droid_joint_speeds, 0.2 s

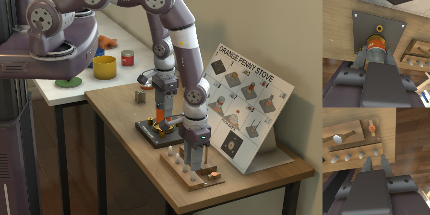R joints 14 61 16 87 -1 16 -40, 455 -287 79, -1 0 -100, 45 -89 0, 28. L joints -28 32 63 69 0 16 55, 370 22 93, 0 0 -100, 44 -90 0, 52. Torso joints 855. Base. Camera 379 -1568 877, -1 90 -44, 100 2 1

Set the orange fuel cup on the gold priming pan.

[0.00, 0.00, 0.00, 0.00, 0.00, 0.00, 0.00, 0.70, -0.01, 0.10, 0.01, -0.06, 0.00, -0.04, 0.02, 0.49, 0.000, 0.000, 0.000, 0.00]
